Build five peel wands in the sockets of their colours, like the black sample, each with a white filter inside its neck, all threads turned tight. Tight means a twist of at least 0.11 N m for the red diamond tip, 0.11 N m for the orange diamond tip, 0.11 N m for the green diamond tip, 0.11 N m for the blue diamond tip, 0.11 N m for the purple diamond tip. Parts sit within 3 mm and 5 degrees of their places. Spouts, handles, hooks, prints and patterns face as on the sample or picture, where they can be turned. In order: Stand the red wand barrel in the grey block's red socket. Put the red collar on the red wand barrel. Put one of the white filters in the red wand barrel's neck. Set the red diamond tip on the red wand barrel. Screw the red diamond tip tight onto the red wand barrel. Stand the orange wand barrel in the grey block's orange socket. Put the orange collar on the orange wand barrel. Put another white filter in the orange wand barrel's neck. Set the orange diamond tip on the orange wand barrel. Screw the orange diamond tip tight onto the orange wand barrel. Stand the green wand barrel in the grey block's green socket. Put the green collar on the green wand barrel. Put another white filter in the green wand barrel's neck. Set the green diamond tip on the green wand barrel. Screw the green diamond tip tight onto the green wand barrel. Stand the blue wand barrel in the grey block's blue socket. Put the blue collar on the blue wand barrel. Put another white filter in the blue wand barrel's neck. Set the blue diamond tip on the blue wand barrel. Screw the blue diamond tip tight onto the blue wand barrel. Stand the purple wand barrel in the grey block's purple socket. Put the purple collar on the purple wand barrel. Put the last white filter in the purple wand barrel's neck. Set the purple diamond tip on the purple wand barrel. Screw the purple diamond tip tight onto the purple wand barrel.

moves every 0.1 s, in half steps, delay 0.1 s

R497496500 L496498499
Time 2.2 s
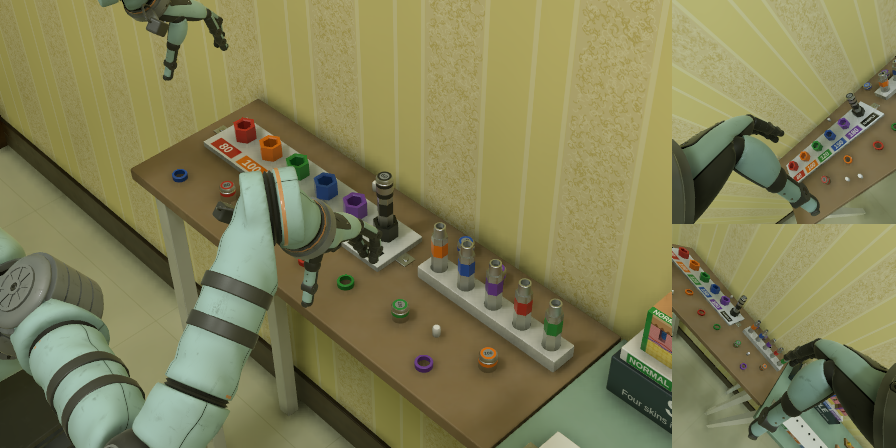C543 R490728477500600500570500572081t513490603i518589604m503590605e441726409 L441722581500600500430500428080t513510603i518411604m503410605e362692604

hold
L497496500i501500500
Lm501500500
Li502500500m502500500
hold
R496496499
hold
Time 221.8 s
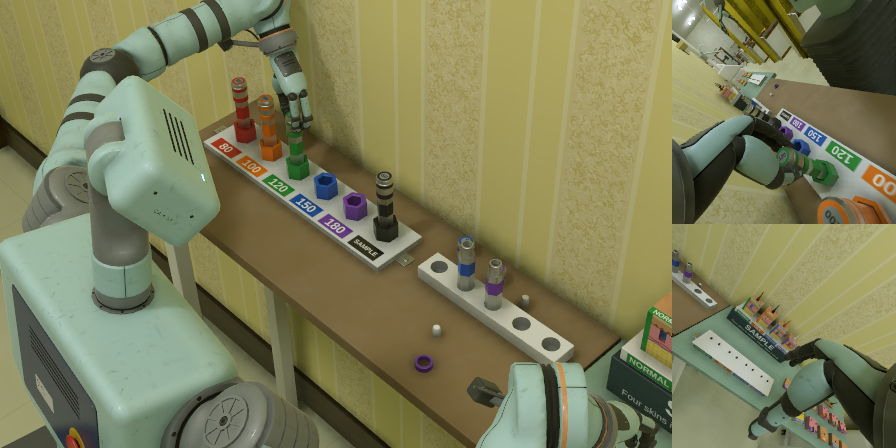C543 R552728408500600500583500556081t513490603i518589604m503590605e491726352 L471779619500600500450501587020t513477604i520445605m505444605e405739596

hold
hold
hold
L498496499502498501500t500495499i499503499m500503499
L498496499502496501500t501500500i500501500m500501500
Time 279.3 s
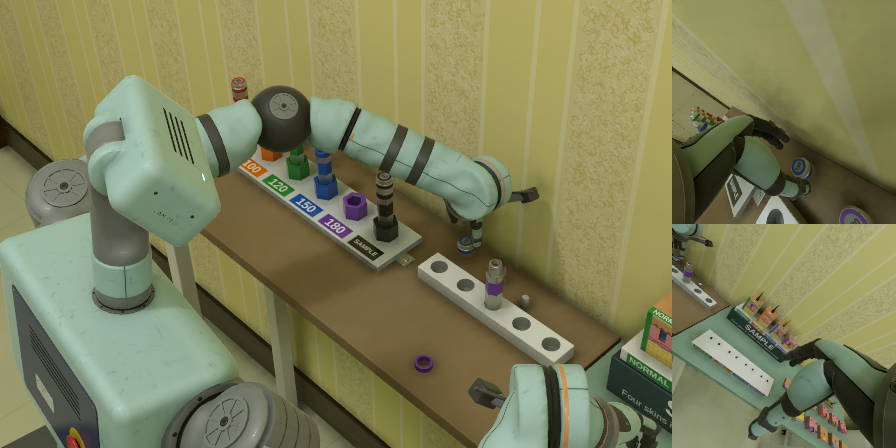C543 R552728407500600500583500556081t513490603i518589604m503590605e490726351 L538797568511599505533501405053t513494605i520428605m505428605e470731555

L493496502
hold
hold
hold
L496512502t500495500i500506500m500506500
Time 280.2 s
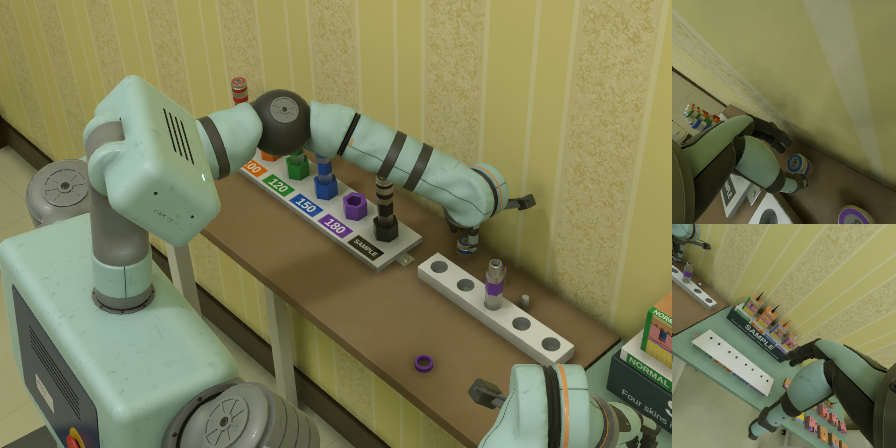C543 R552728407500600500583500556081t513490603i518589604m503590605e490726351 L537802568512599504533500405036t513486605i520437605m505437606e470733556

L497514500t500490500i500506500m500506500
L497506500t500495500i499504500m500504500
Lt500497499i499502499m500502499
Lt501493497i499505498m500504498
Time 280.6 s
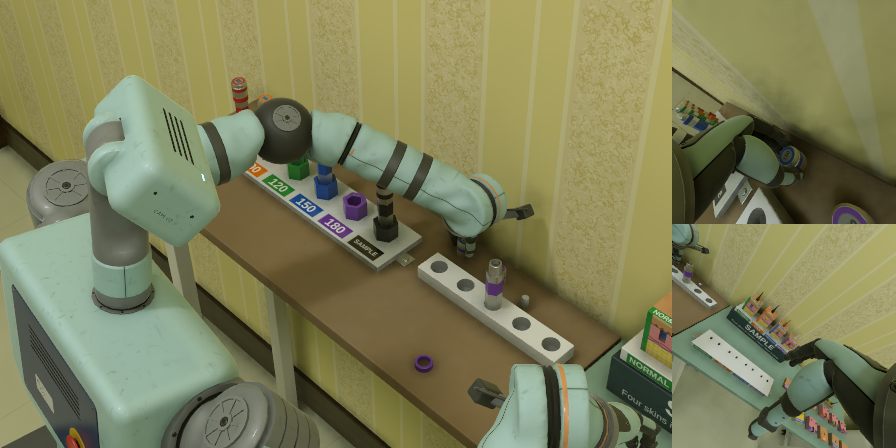C543 R552728407500600500583500556081t513490603i518589604m503590605e490726351 L537806569512599504533500405021t513479605i521445606m505446606e470736556

Lt501490497i499506498m500504498
hold
Lt501489498i499506499m500504499
hold
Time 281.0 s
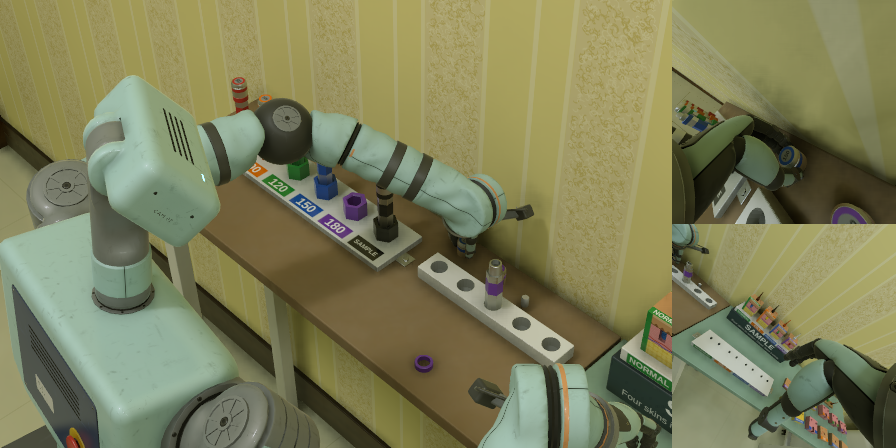C543 R552728407500600500583500556081t513490603i518589604m503590605e490726351 L537806569512599504533500405020t513479605i520446605m505447605e470736556

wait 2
L497492500
L497484500
L497470500
L496454499
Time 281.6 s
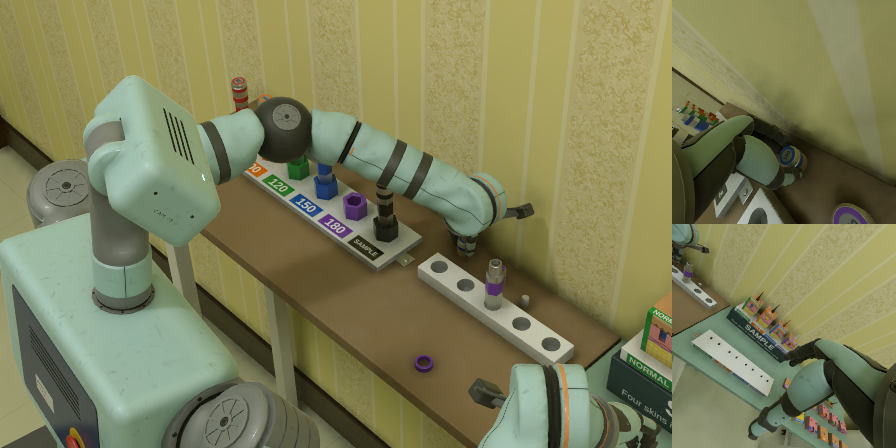C543 R552728407500600500583500556081t513490603i518589604m503590605e490726351 L537805569512599504533500405020t513479605i520445606m505447605e470735556

L496434499
L493420502499502502500
L487424508499510502500
L475434516500518500500
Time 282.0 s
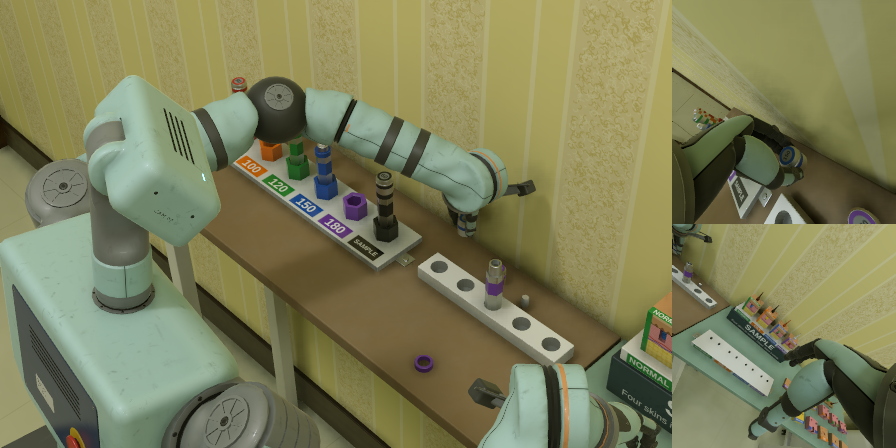C543 R552728407500600500583500556081t513490603i518589604m503590605e490726351 L537792569511599504532500405020t513479605i520445606m505447605e468727558

L453442532500526500500
L432446546500534500500
L420452552498538499500
L416456554499538502500
